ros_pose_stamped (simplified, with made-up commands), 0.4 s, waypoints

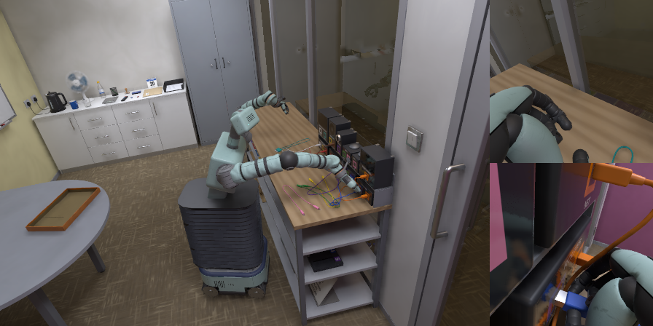R 778 -136 25, 54 17 -83, 29 -96 -1, 1, tips 7 30 89, 15 49 93, 5 38 52. L 422 479 243, 52 -5 -85, -10 -100 0, 15, tips 14 -20 91, 14 -59 92, 6 -36 62. Base. Camera 495 -1503 1013, -18 85 -49, 98 13 -13
right_pose: {position: {x: 0.7776, y: -0.1361, z: 0.0248}, orientation: {x: -0.945, y: -0.137, z: -0.292, w: 0.047}}
right_gripper: {position: 0.0006}
right_thumb: {thumb_x: 0.0067, thumb_y: 0.0303, thumb_z: 0.0891}
right_index: {index_x: 0.0150, index_y: 0.0492, index_z: 0.0933}
right_middle: {middle_x: 0.0054, middle_y: 0.0379, middle_z: 0.0519}
left_pose: {position: {x: 0.4221, y: 0.4794, z: 0.2433}, orientation: {x: 0.962, y: -0.047, z: 0.270, w: 0.014}}
left_gripper: {position: 0.0149}
left_thumb: {thumb_x: 0.0140, thumb_y: -0.0200, thumb_z: 0.0906}
left_index: {index_x: 0.0140, index_y: -0.0589, index_z: 0.0917}
left_middle: {middle_x: 0.0056, middle_y: -0.0361, middle_z: 0.0623}
base: {forward: 0.0000, left: 0.0000, turn_left: 0.000}

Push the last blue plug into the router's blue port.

right_pose: {position: {x: 0.7815, y: -0.1270, z: 0.0290}, orientation: {x: -0.944, y: -0.142, z: -0.293, w: 0.047}}
right_gripper: {position: 0.0000}
right_thumb: {thumb_x: 0.0177, thumb_y: 0.0524, thumb_z: 0.0751}
right_index: {index_x: 0.0212, index_y: 0.0236, index_z: 0.0722}
right_middle: {middle_x: 0.0054, middle_y: 0.0376, middle_z: 0.0521}
left_pose: {position: {x: 0.4231, y: 0.4804, z: 0.2422}, orientation: {x: 0.962, y: -0.047, z: 0.270, w: 0.015}}
left_thumb: {thumb_x: 0.0141, thumb_y: -0.0199, thumb_z: 0.0906}
left_index: {index_x: 0.0142, index_y: -0.0589, index_z: 0.0917}
left_middle: {middle_x: 0.0056, middle_y: -0.0362, middle_z: 0.0617}
base: {forward: 0.0000, left: 0.0001, turn_left: 0.000}
